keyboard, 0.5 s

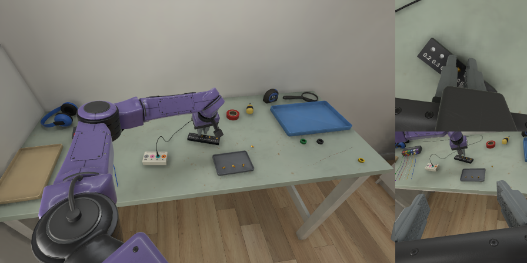R 287 248 109, -41 43 80, 90 5 44, 94. L 19 579 619, -11 94 32, 95 1 30, 15. Camera 619, 0 69 73, 100 0 0

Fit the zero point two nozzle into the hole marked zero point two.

L> a1 f6
